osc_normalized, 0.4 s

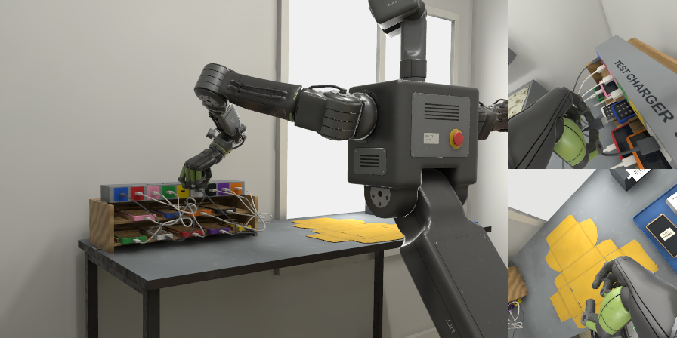R 472 -420 265, -3 91 -42, 55 -33 -77, 8, tips 17 30 107, 18 64 108, 6 44 74, -10 40 66, -21 39 59. L 541 359 167, 17 8 -98, 11 -99 -6, 4, tips 17 -33 107, 18 -59 109, 6 -45 63, -10 -43 56, -22 -42 51. Base. Camera -830 940 303, 86 -50 -5, -50 -87 1

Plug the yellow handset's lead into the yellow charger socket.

[-0.002, -0.002, 0.000, 0.000, 0.000, 0.000, 0.82, 0.000, 0.000, 0.000, 0.000, 0.000, 0.000, 0.000, 0.000, 0.000, 0.000, 0.000, 0.000, 0.000, 0.000, 0.000, 0.157, 0.016, -0.045, 0.000, 0.000, 0.000, 1.00, -0.006, 0.037, 0.032, -0.009, -0.032, 0.026, 0.000, -0.006, -0.006, 0.000, 0.000, 0.000, -0.003, 0.000, -0.007, 0.000, 0.000, 0.000]
